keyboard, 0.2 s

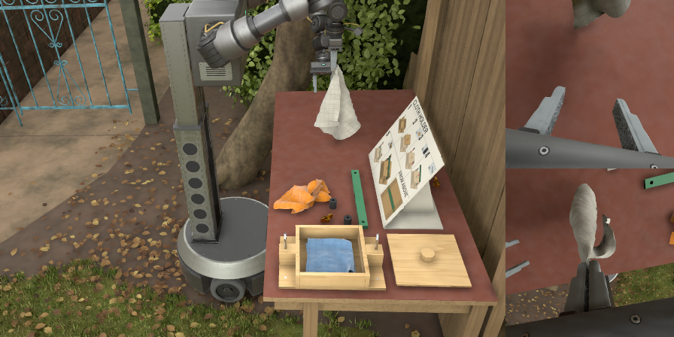R 257 814 1733, 0 100 1, -7 1 -100, 2. L 252 1037 1953, -3 79 -62, -100 0 6, 60. Base. Camera 1968, -3 59 80, 100 5 0

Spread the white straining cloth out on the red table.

R> x2
